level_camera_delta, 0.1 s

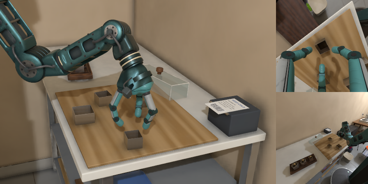R 1 453 837, 0 100 0, -74 0 67, 64, tips 0 -40 152, 35 20 153, -35 20 152. Camera 541, 1 40 91, 100 -2 0

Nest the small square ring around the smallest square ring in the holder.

R498512490500502500501t500500500i500500500m499500500
